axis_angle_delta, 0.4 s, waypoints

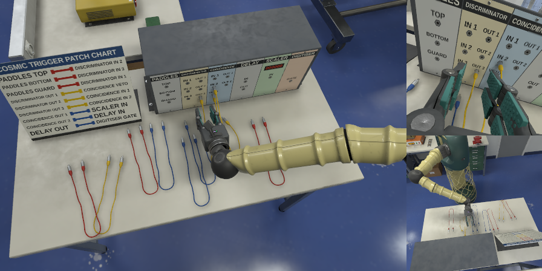R 938 -418 141, 83 -43 -34, -46 -89 -1, 39. Camera 594 -68 989, 31 -31 -90, -67 -74 2

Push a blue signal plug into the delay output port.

position: -2.1 5.8 -6.7; rotation: -0.31 -0.14 0.94 1.5; gripper: 4.0
